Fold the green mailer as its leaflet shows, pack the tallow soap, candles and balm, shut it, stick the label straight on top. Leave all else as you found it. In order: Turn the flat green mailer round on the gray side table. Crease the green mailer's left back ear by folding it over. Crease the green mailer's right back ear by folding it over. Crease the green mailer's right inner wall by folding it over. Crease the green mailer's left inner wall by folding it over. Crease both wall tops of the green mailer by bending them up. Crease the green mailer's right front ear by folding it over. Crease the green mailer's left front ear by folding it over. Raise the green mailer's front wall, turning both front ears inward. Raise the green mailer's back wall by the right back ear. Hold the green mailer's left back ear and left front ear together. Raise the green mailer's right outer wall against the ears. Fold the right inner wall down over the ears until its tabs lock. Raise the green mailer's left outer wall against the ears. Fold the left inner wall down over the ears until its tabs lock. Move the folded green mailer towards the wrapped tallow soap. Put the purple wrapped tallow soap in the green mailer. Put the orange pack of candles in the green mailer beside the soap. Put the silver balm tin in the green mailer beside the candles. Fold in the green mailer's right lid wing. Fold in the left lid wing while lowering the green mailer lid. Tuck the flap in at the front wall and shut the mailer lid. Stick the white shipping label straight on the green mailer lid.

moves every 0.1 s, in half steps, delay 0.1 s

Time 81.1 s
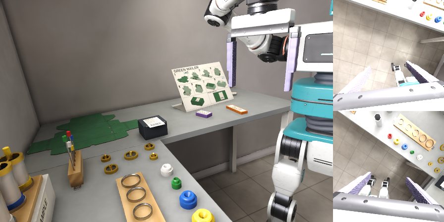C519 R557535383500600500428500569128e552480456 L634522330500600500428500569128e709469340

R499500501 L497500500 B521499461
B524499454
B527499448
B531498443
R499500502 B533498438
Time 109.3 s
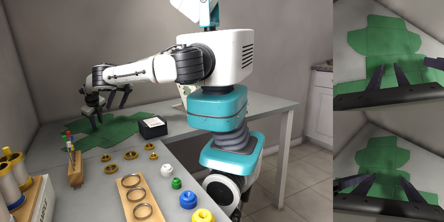C519 R413591553450587500554531578080e521518553 L394606527482587547554469578039e445527434

R474518471500500500470
R481532479
R489544490
R500554504
R508556516
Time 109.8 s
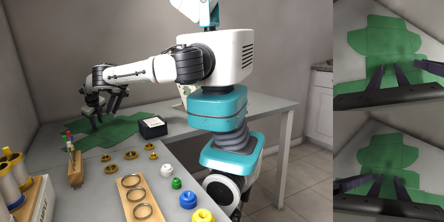C519 R409600548450587500554531578040e516524547 L394606527482587547554469578039e445527434

R506544517
R505530511
R500516504
R498510501
hold
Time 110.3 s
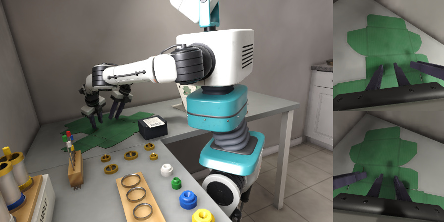C519 R411606550450587500554531578040e517528547 L394606527482587547554469578039e445527434

R497504502
hold
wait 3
R497504502
R495506503
R496506500
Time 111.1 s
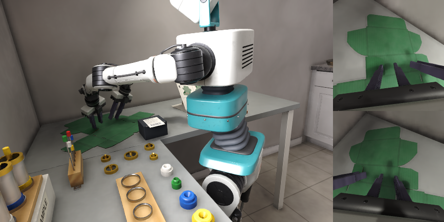C519 R411606550450587500554531578040e516528547 L394606527482587547554469578039e445527434

hold
hold
hold
R506492513507500496540
R514480525515500493540
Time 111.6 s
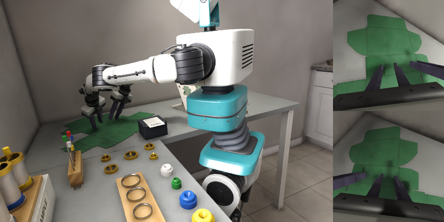C519 R411606551451587502554529579040e516527547 L394606527482587547554469578039e445527434

R515478531516502492540
R518484531518502491540
R518494531518500491530
R519504533515500490500
R516516532516500492500
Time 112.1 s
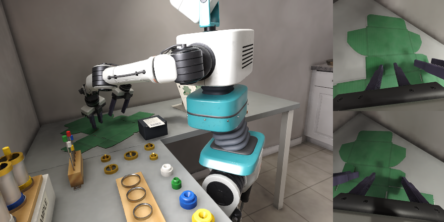C519 R416602559457589515556513582104e517521548 L394606527482587547554469578039e445527434

R512526526516500492500
R505532511
R498534501
R496530498
R495522496
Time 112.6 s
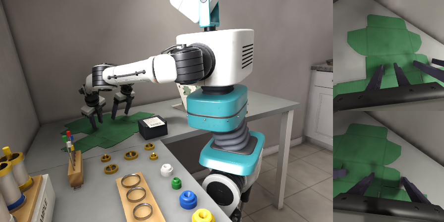C519 R418608562461589523556504582103e516523547 L394606527482587547554469578039e445527434

R488510489
R483506480502500499500
R484504482505500497500
R490500488507500493500
R492498488511498491500
